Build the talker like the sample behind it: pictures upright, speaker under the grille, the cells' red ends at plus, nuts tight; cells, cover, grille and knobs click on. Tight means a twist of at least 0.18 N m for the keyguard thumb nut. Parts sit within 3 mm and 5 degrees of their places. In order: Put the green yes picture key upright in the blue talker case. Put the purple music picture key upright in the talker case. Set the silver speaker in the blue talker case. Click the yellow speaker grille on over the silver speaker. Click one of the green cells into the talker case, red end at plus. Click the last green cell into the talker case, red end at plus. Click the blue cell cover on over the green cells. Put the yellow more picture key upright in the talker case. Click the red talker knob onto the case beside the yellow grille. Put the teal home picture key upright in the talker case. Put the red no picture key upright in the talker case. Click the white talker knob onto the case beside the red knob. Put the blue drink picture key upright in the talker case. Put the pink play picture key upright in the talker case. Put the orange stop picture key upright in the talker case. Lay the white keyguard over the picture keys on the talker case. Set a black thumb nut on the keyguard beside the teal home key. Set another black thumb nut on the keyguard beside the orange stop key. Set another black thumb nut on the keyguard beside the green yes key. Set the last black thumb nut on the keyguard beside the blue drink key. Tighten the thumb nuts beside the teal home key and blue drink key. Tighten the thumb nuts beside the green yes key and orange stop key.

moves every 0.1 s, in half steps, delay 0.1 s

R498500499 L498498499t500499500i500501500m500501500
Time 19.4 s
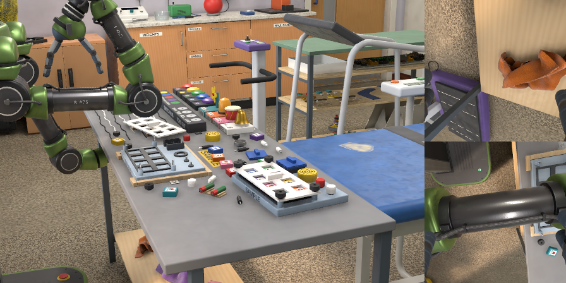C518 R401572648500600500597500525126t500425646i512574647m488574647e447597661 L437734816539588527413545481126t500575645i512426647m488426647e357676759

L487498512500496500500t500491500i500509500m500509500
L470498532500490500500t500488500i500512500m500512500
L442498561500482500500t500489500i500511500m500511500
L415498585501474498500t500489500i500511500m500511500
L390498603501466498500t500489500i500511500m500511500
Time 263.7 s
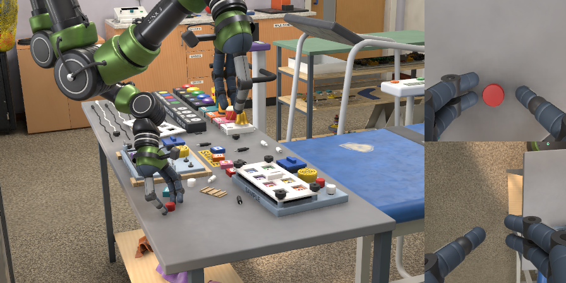C518 R510560486500600500465500594020t500481645i512518647m488518647e437553530 L471642570532594493455508411039t500531646i512474647m488474647e393555635

L500500500513484546500
L500500500511488536500t500499499
L500498500506490526500t500499499
L500498500503494515500
Lt500499500
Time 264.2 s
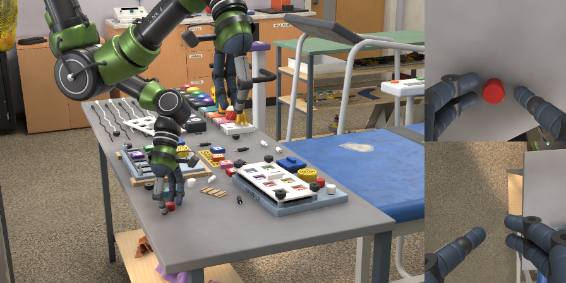C518 R510560486500600500465500594020t500481645i512518647m488518647e437553531 L471643570503600503463504407037t500529645i512474647m488474647e409549627

Lt500499501
hold
Lt500499500
Lt500496500i500505500m500506500
L497500500t500494500i500506500
Lm500506500
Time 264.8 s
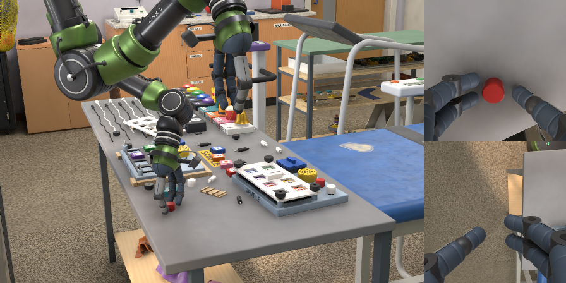C518 R510560486500600500465500594020t500481645i512518647m488518647e437553531 L471643570501600503463504407035t500527646i512475647m488475647e411548626

L497502500t500494500i500506500m500507500
Lt500494500i500506500m500506500
Lt500494500i500506500m500507500
Lt500494500i500506500m500507500
Lt500498499i500502499m500503499
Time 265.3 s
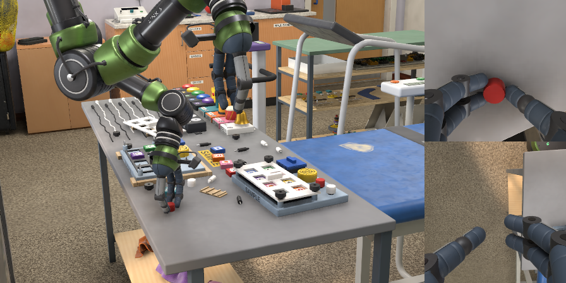C518 R510560486500600500465500594020t500481645i512518647m488518647e437553531 L471643570501600503463503407017t500518646i512484647m488485648e411548626

L497500503t500495498i500504498m500504498
Lt500493497i500504498m500505497
Li500505498
hold
Lm500505498
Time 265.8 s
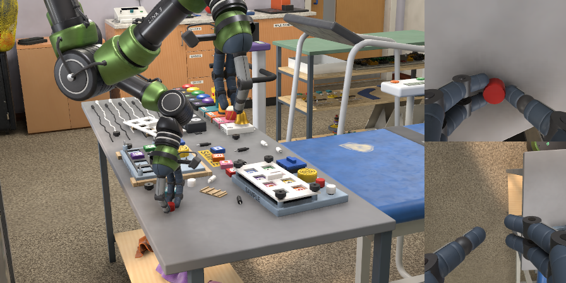C518 R510560486500600500465500594020t500481645i512518647m488518647e437553531 L471643570501600503463503407015t500518645i512485647m488486647e411548626

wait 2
L497494500
L497486500
L499464502500498500500
L499442507500490500500
L501420535500470500500
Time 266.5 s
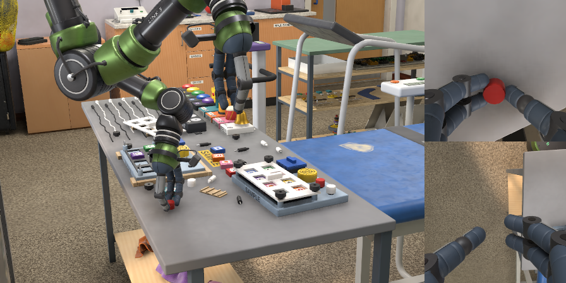C518 R510560486500600500465500594020t500481645i512518647m488518647e437553531 L471641570501600503464504407015t500518645i512485647m488486647e410549626

L501414569500450500500
L505434610500430500500
L506464637500418500500
L507488654502408501500
L508496658500404500500
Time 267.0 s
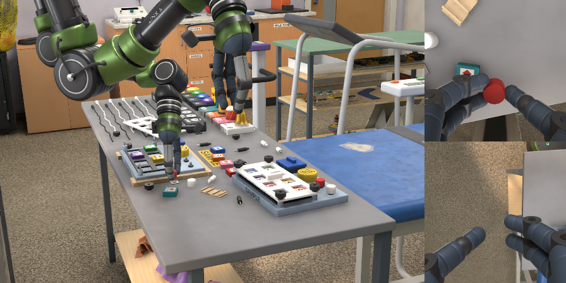C518 R509560486500600500465500594020t500481645i512518647m488518647e437553531 L473626586500600503501503400015t500518645i512485647m488486647e395554638

L508500658501404498500
L508502658503406500500
L510502657503408500500
L510502654503414500500
L506506640501426498500
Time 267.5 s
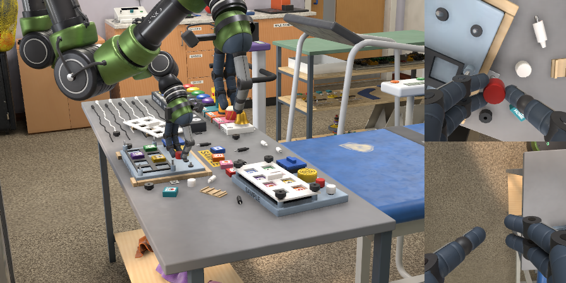C518 R510560486500600500465500594020t500481645i512518647m488518647e437553530 L476626621497600502567504426015t500518645i512485647m488486647e382556645

L504510620501442498500
L502524581503462500500
L500532545503478500500
L500526518
hold
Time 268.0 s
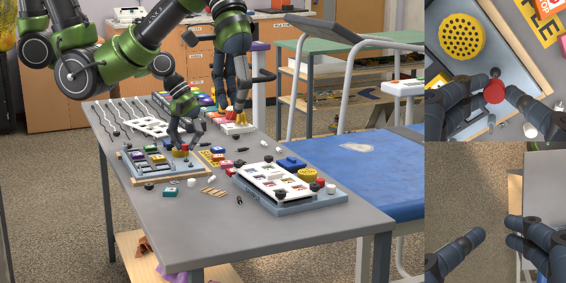C518 R510560486500600500465500594020t500481645i512518647m488518647e437553530 L478629643496600501591504459015t500518645i512485647m488486647e380556646

hold
hold
L497504500
L499510502
L500514500
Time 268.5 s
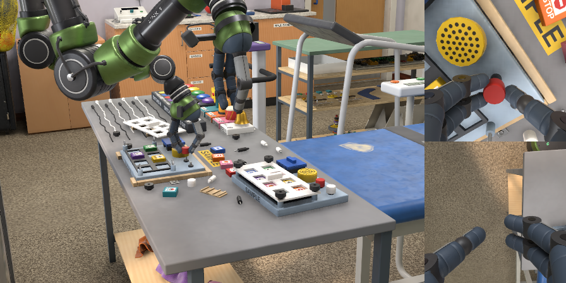C518 R510560486500600500465500594020t500481645i512518647m488518647e437553530 L478631644496600501591504460015t500518645i512485647m488486647e380556646

L500516500501498498500
L500516500
L497516500
L499512502500500500500
L497512500
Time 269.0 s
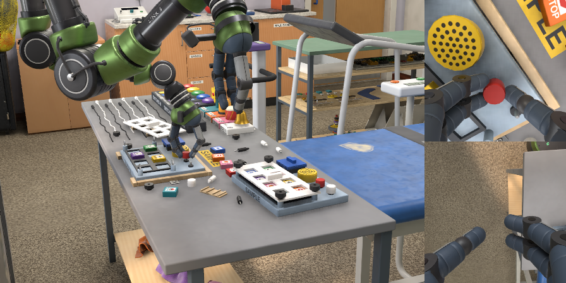C518 R510560486500600500465500594020t500481645i512518647m488518647e437553530 L479635644497600502592504461015t500518645i512485647m488486647e381556646

L499508502
L499506502
hold
hold
hold
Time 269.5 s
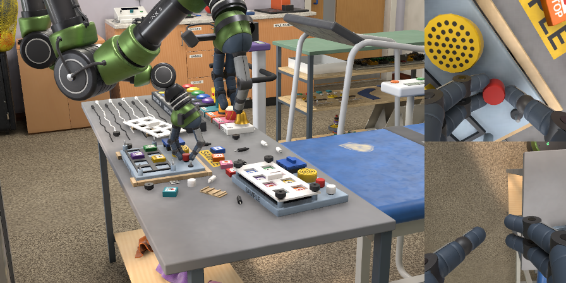C518 R509560486500600500465500594020t500481645i512518647m488518647e437553530 L479637644497600502592504460015t500517645i512485646m488485647e381556646

L499506502t500485494i500511496m500513496
L499510502t500472486i500521491m500523490
L496514502t500463476i500530484m500532483
L496520502i500530484m500533482
L496524502
L495526503t500467478
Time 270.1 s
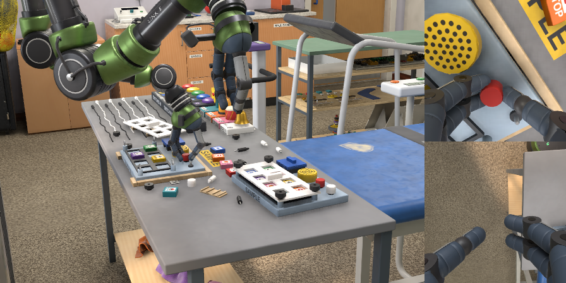C518 R509560486500600500465500594020t500481645i512518647m488518647e437552530 L479638644497600502592504460010t500513643i512487646m488485646e382556646

L495526503t500467479m500533483
hold
L495516503
L495508503
L495502503
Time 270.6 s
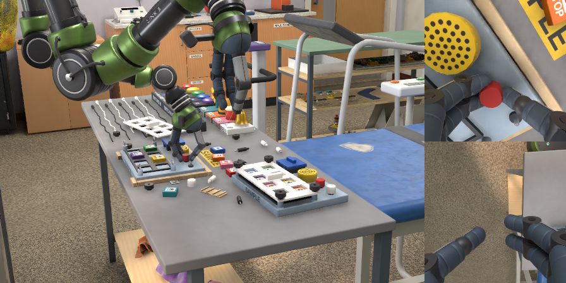C518 R509560486500600500465500594020t500481645i512518647m488518647e437552531 L479638644496600502592504460010t500513642i512487646m488485646e383556646

L495498503
hold
hold
hold
hold
